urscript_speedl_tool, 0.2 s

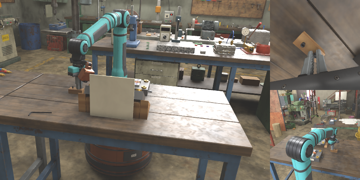R -285 484 1248, 0 100 0, 64 0 77, 8. Base. Camera 524, 2 36 93, 100 -5 0

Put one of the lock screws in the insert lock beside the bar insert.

speedl(in_tool([0.003, -0.004, -0.069, 0.00, 0.00, 0.00]), a=5)
rq_move(255)
set_base([0.000, 0.000, 0.00])
